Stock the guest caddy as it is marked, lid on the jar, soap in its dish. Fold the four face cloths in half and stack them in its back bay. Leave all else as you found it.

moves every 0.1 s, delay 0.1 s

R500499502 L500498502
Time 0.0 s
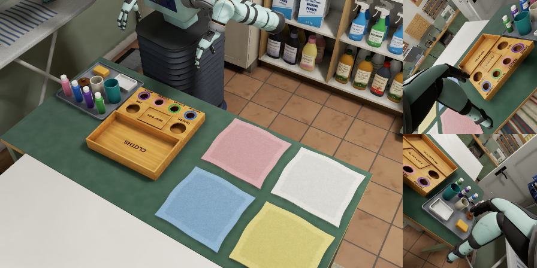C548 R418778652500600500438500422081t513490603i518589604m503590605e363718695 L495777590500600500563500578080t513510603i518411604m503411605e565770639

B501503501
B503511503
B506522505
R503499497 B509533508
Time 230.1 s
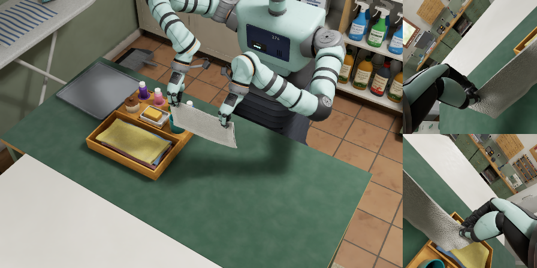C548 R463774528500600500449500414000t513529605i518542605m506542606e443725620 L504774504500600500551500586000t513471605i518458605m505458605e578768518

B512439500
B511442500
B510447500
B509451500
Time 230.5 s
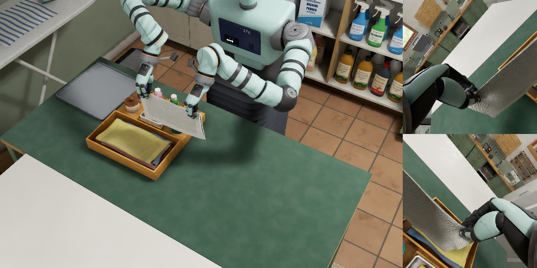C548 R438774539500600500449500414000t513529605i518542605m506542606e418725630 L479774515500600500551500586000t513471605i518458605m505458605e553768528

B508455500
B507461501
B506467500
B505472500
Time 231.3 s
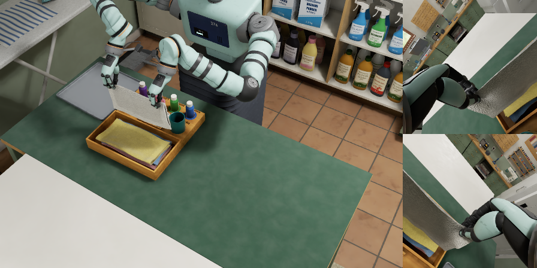C548 R412774550500600500449500414000t513529605i518542605m506542606e395725639 L453774526500600500551500586000t513471605i518458605m505458605e530768537

hold
hold
hold
hold
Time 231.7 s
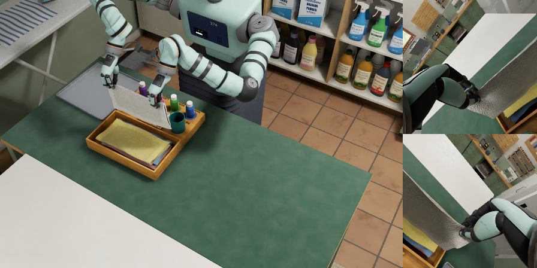C548 R413774549500600500449500414000t513529605i518542605m506542606e395725639 L454774525500600500551500586000t513471605i518458605m505458605e530768537

hold
hold
hold
hold
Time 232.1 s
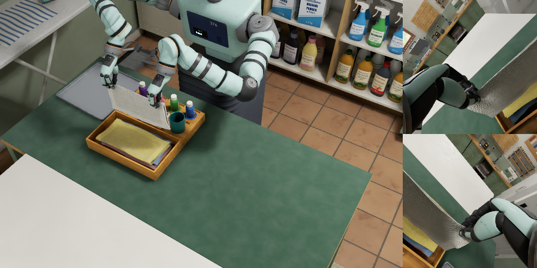C548 R412774549500600500449500414000t513529605i518542605m506542606e395725639 L453774525500600500551500586000t513471605i518458605m505458605e530768537

hold
hold
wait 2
R501504502 L501504502
R501510503 L501510502
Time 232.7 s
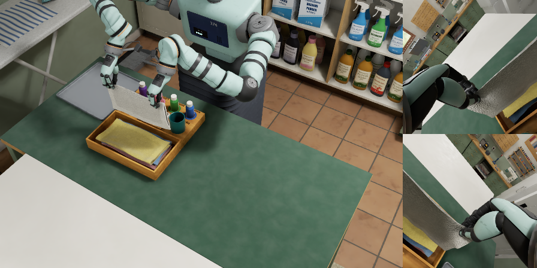C548 R412775549500600500449500414000t513529605i518542605m506542606e395726639 L453775526500600500551500586000t513471605i518458605m505458605e530768537

R500515503 L500515502
R500518503 L499518503
R499520503 L499519503
R500520503500501500500 L500519503
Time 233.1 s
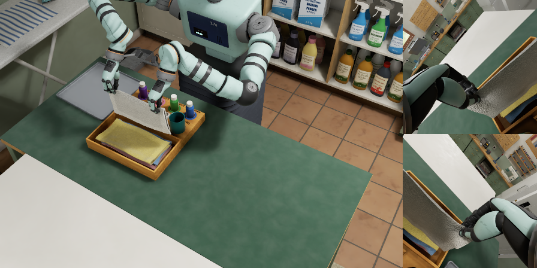C548 R412783550500600500449500414000t513529605i518542605m506542606e393729639 L453783526500600500551500586000t513471605i518458605m505458605e531774538

R500519503 L500519503
R500518503 L500519502500501500500e500518504
R499517501 L499517500e499517505
R497514498 L497514498e498512504
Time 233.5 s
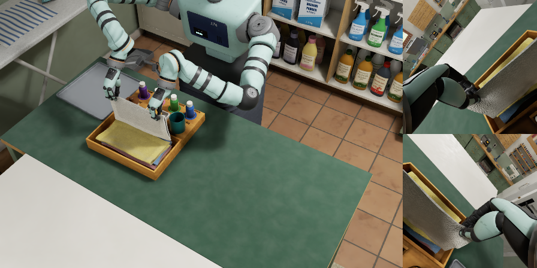C548 R411792551500600500449500414000t513529605i518542605m506542606e392733638 L452792526500600500552500586000t513471605i518458605m505458605e531781539

R495510495 L496509495e496508503
R495506493 L495506493
R495505492 L495505492
R495505492 L496505492
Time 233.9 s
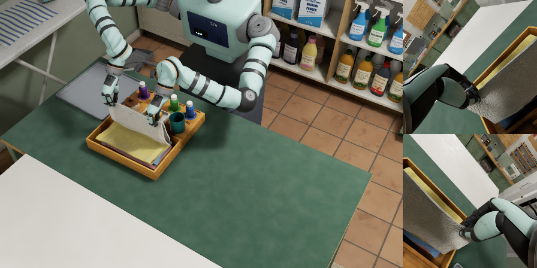C548 R409797547500600500449500414000t513529605i518542605m506542606e392736635 L450796523500600500552500586000t513471605i518458605m505458605e530784540

R495505493 L496505493
R495506493 L496505493
R495507493 L495506493
R496507493 L495507493
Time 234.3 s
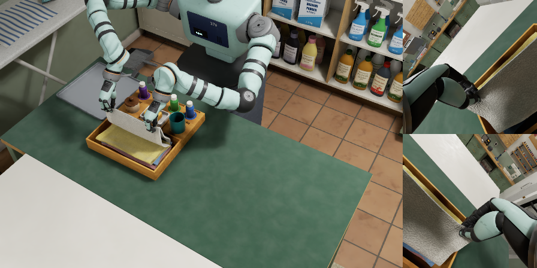C548 R407800544500600500449500414000t513529605i518542605m506542606e393739633 L447800519500600500552500586000t513471605i518458605m505458605e529785541

R496507493 L496507493
R496507494 L497507493
R496507494 L497507494
R496507494 L496507495
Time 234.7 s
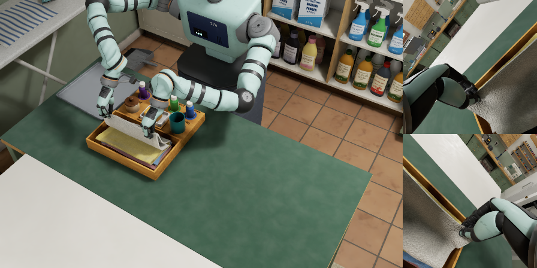C548 R405804540500600500449500414000t513529605i518542605m506542606e394742630 L445804516500600500552500586000t513471605i518458605m505458605e528786542

R496508494 L496508495
R496508495 L497508494
R497508495 L497508494
R497508495 L497508495
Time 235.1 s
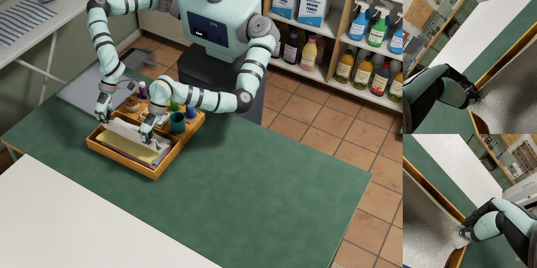C548 R403808537500600500449500414000t513529605i518542605m506542606e394745628 L443808512500600500552500586000t513471605i518458605m505458605e527787543

R496509495 L497508495
R497509494 L497508495
R497508494 L497509494
R496508495 L497509494
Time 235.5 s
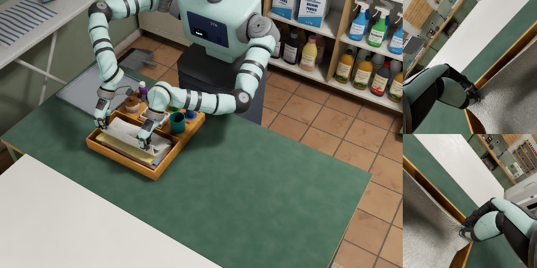C548 R401813534500600500449500414000t513529605i518542605m506542606e396749625 L442813509500600500552500586000t513471605i518458605m505458605e525788543

R497508495 L497508495
R496507495 L497507495
R496506495 L497506494
R497505495 L497505495
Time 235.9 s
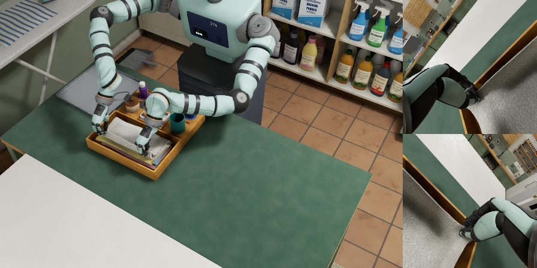C548 R399817531500600500449500414000t513529605i518542605m506542606e397753623 L440817506500600500552500586000t513471605i518458605m505458605e524788544

R499503497 L498502498
hold
R501498502
hold
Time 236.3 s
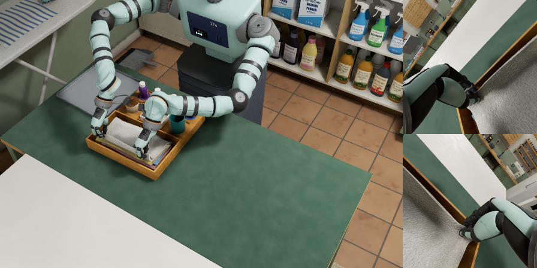C548 R399818530500600500449500414000t513530605i518542605m506542606e398754622 L439818506500600500552500586000t513471605i518458605m505458605e523788544

hold
R500497501498500502500t503527488m498490495 L501497501497500501500t503475489i498516493m499508496
R500496500495500503500t502516494i499494497m498498498 L501496500495500503500t502485494i499506497m499499499
R501496500494500504500t500495499i500515501m497516501 L501496501495500504500t500505500i500486501m499485501
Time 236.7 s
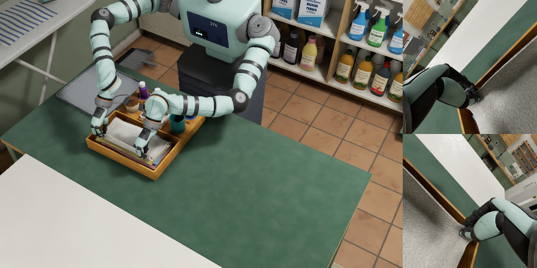C548 R398817530498600496449496414000t513530605i517543605m506542606e397753623 L439817505498600496552505585001t513471605i518458605m504458605e524789544

R500496500494500504500t500480500i501528501m497526500 L500496501495500504500t500519500i500474500m500475500
R499496500494500504500t500476500i500524500m498526499 L499496499494500504500t500523500i500476500m500478500
R499497499495500503500t500482500i500517499 L499497498494500504500t500518500i500482499m500484499
R499497498495500503500t500492499i500506498m500507499 L499497498495500503500t500508500
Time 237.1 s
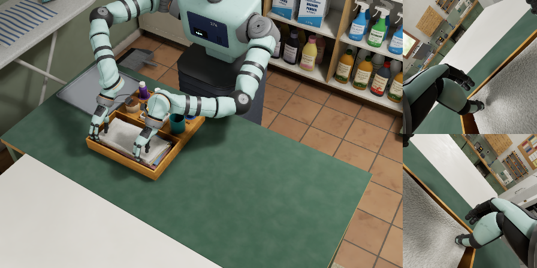C548 R398816529493599487449486415046t513510605i518568606m503569605e396753624 L438816504492599487551515585044t512490605i518433606m504433605e526791544

R499497497496500503500 L499497498496500502500i500497500
R499498498497500502500 L499498498497500502500m500499500
R499499498498500501500 L499499497498500502500
R499499498 L499498497
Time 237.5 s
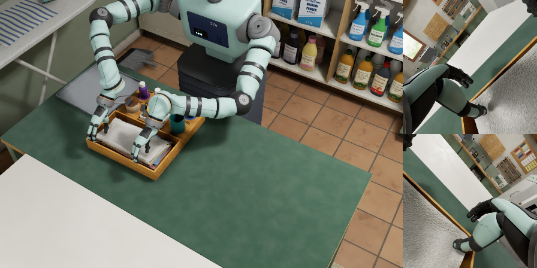C548 R397816527490598483450480416050t513508604i518571605m503571605e396754624 L437816503489598482551521584050t512492605i518429606m504429605e527791544

R499498497 L499498497
R498498497 L498498498
R498498498 L498498498
R498498498 L499498498
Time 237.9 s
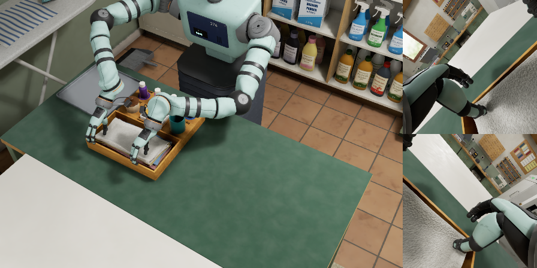C548 R396816525490598483450480416050t513508604i518571605m503571605e397755623 L436816501489598482551521584050t512492605i518429606m504429605e526790544

R499498498 L499498498
R500498499
L500498500
hold
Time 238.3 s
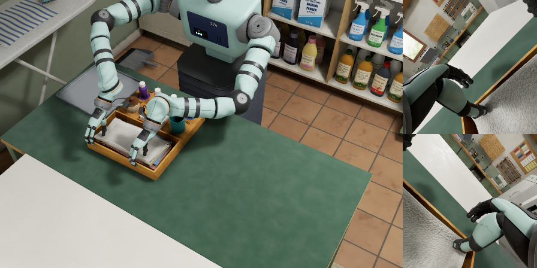C548 R395816524490598483450480416050t513508604i518571605m503571605e397755622 L436816500489598482551521584050t512492605i518429606m504429605e525790544

hold
hold
R501493501t500495500i500505500m500505500 L501493502t500506500i500493500m500494501
R501487501501500499500t500490500i500510500m500510500 L501487502501500499500t500512500i500488500m500488501
R501482502502500499500t500485500i500515500m500515500 L501482502502500498500t500516499i500485499m500484500
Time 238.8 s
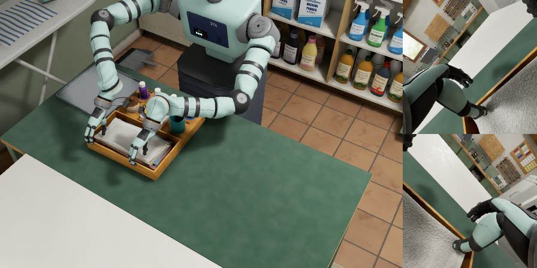C548 R395814524490598483450481416059t513503604i518575605m503575605e397754622 L436813500490598483551520584062t512498605i518423606m504424606e524789544

R501478503502500499500t500486499m500514500 L502479502503500498500t500513498i500488498m500487499
R502476504503500498500i500507500 L503476503503500498500
R503475505503500498500i500504499 L504475504502500498500
R505474509503500498500 L507473507503500498500
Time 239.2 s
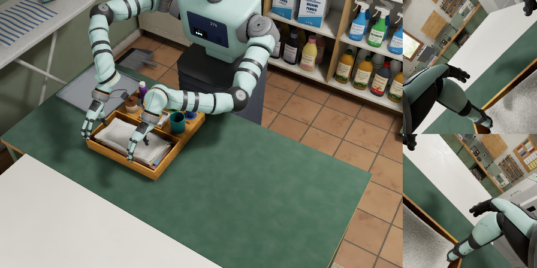C548 R396804526493599487449485415081t513490603i518588605m503589605e397747624 L437804501493599487551515585080t512510603i518411604m503411605e523784543

R508473515503501498500 L512473512503500498500e503488495
R511474523503501498500 L517474517502500498500
R514476529 L521476521502501498500
R515478532502501499500 L524477524503501499500
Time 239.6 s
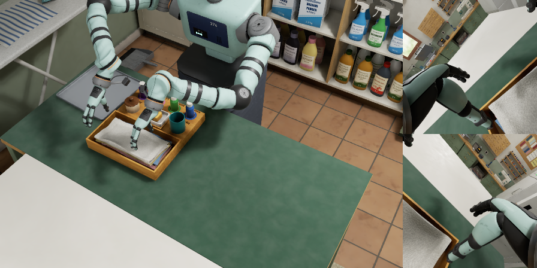C548 R400793535495599491448489415081t513490603i518589604m503589605e394738631 L443793508495599491552510585080t512511603i518411604m503411605e526781541

R515479533503501498500 L525478525503501499500
R516479534503501498500 L526479525502501498500
R516478534503501498500 L526479525502500498500
R516478533 L525479525503500498500
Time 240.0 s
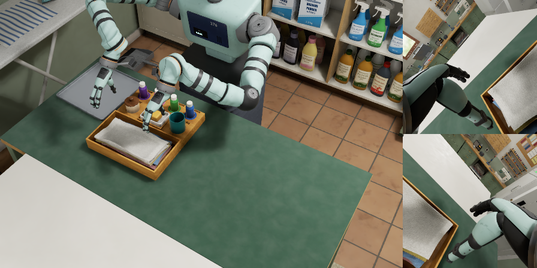C548 R406784550497600494447494416081t513490603i518589604m503589605e391730641 L454784520496600494553507584080t512511603i518411604m504411605e533779538

R517479533503501499500 L525479526503501498500
R517479534503501498500 L525479526503501498500
R516479533503501498500 L525479525503501498500
R514481529 L522481522503501498500
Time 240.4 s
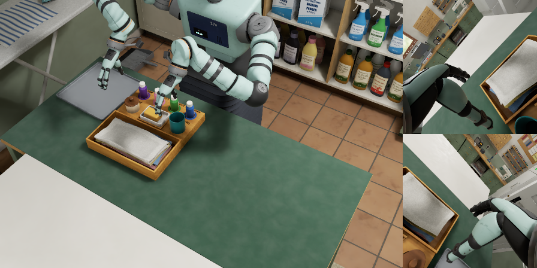C548 R412775565499600497445497416081t513490603i518589604m503589605e390723652 L464775531498600497555503584080t512511603i518411604m504411605e541769535

R512484524502500499500 L518484518
R509489517502500499500 L513488513502500499500
R505492511 L509492509
R503495506501501499500 L505496505501500499500
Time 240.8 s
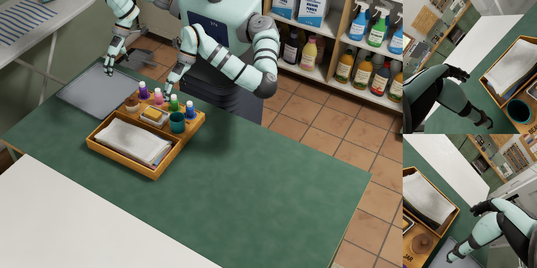C548 R416771573500600499445499416081t513490603i518589604m503589605e390721658 L470771537499600499555501583080t512511603i518411604m504411605e546760534

hold
L501498501
hold
hold
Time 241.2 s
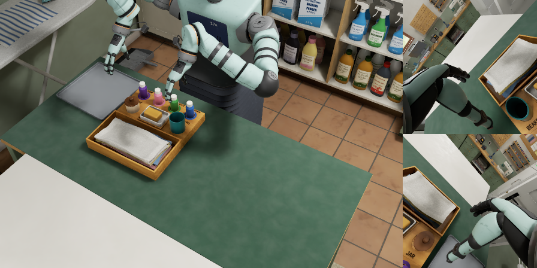C548 R416770573500600500445500417081t513490603i518589604m503589605e390720658 L470770538500600500555500583080t512511603i518411604m504411605e546759534

hold
hold
hold
hold
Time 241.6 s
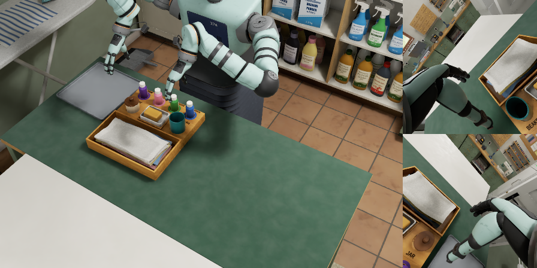C548 R416770574500600500445500417081t513490603i518589604m503589605e390720658 L470770538500600500555500583080t512511603i518411604m504411605e546759534

hold
hold
hold
hold
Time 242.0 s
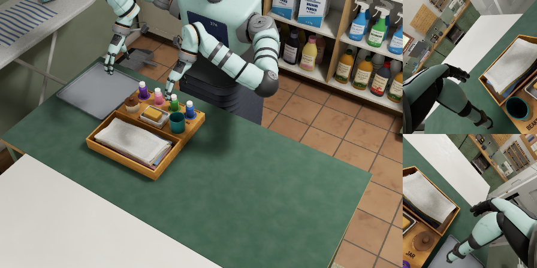C548 R416770574500600500445500417081t513490603i518589604m503589605e390720658 L470770538500600500555500583080t512511603i518411604m504411605e546759534

done
